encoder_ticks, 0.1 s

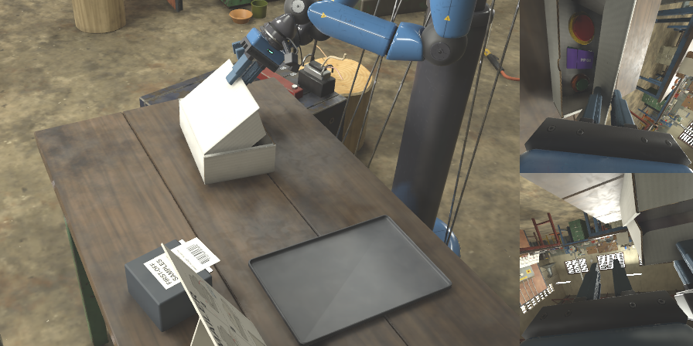R joints -38 -29 101 -95 -38 107, 415 -127 156, 98 -1 -19, 2 100 2, 25. L joints -38 -8 109 -27 -68 -48, 467 30 160, 67 1 -74, 74 1 67, 21. Torso joints 804. Base. Camera 825 1276 904, -25 -75 -62, -95 30 3
1612,1720,3194,967,1612,3260,25,1613,1952,3288,1741,1276,1500,21,804,0,0,2048

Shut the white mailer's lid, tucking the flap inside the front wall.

1639,1709,3205,954,1638,3264,25,1563,1905,3236,1601,1397,1646,19,804,0,0,2048
